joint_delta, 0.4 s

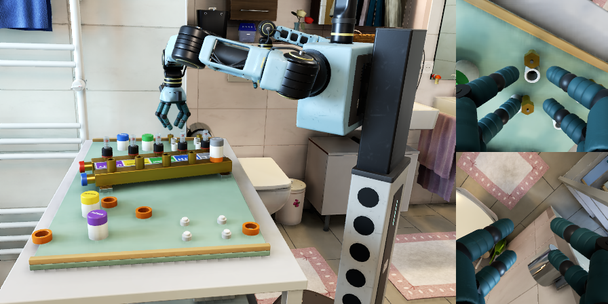R joints 96 63 -80 100 -85 104 127, 473 -310 188, 0 0 -100, -1 100 0, 34, tips 18 -25 131, 19 25 131, -19 25 131, -19 -24 131. L joints 104 21 -114 69 -71 77 -67, 570 126 83, 0 0 -100, -35 -94 0, 24, tips 19 21 130, 19 -20 130, -19 -19 130, -19 19 130. Torso joints 664. Base. Camera -353 1134 432, 54 -79 -31, -82 -57 4

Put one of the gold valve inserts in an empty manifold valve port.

R500500500500500500500499t500500500i500500500m500500500r500500500 L471498491498485471503501t500500501i500498501m500498501r500502501
